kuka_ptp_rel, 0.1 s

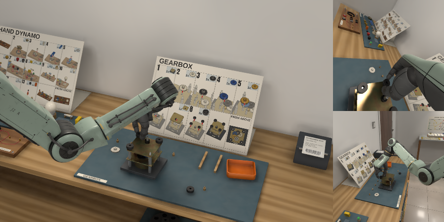R joints 46 32 79 39 -105 -75, 565 -314 981, 1 1 -100, 74 67 1, 13, tips 20 35 148, 21 80 150, 8 54 75, -14 52 68. Torso joints 736. Camera -777 -712 1944, 83 19 -53, 25 -97 4

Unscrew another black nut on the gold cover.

PTP_REL {A1 -0.26, A2 -2.39, A3 4.00, A4 -2.31, A5 3.08, A6 7.12}
GRIP(13.5)
